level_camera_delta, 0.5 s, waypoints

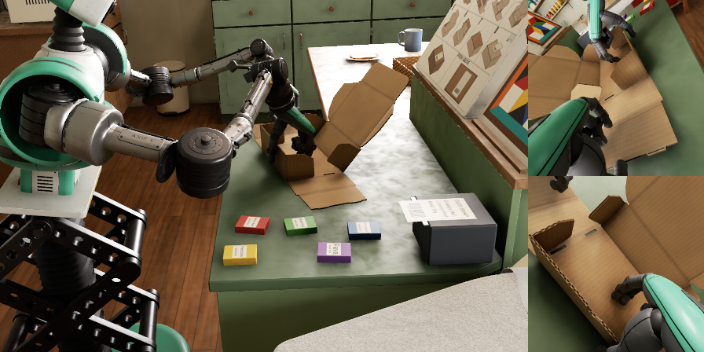R 24 538 1266, -25 96 -15, 82 29 50, 66, tips 15 7 124, 25 88 125, 6 88 125, -10 41 66, -21 39 60. L 16 552 1533, 6 99 -12, -42 13 90, 29, tips 15 -16 107, 16 -78 107, 6 -43 75, -10 -40 66, -21 -39 60. Base. Camera 567, -2 42 91, 100 5 0

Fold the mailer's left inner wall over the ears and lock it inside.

R501522499497499506524t500501500i502526495m503523499r500500499l500500499 L508472478499500501496t504497498i500499500m500500499r500500499l500500500 B500500500
